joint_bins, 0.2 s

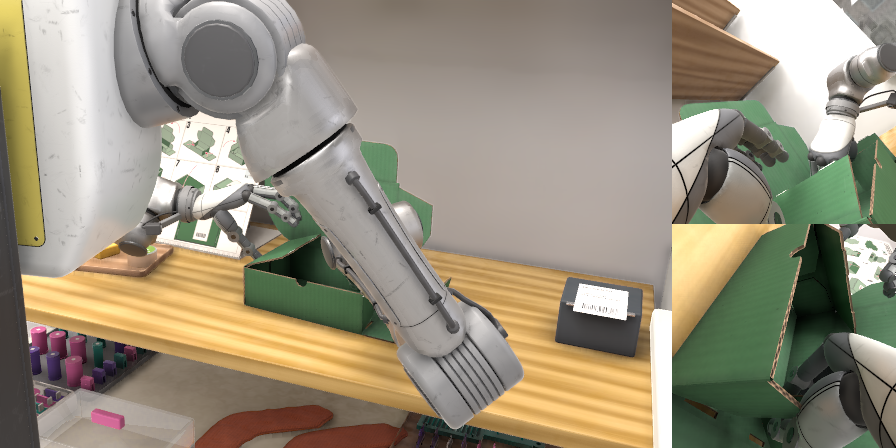R joints 4 37 -23 111 21 -47 -34, 604 -315 26, 53 -31 -79, 53 85 2, 0, tips 18 44 132, 25 57 135, 6 54 135, -11 53 129. L joints 54 27 -86 72 17 34 41, 610 -125 108, 5 -76 -65, -4 65 -76, 85, tips 10 -2 136, 24 -101 137, 7 -107 135, -11 -104 131. Torso joints 830. Base. Camera -566 -444 540, 93 16 -31, 18 -98 3

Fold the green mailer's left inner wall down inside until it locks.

128 128 128 128 128 128 128 0 128 128 128 128 128 128 128 128 128 128 128 128 128 128 128 127 128 129 128 217 128 127 128 128 128 128 128 128 128 128 128 128 128 128 128 128
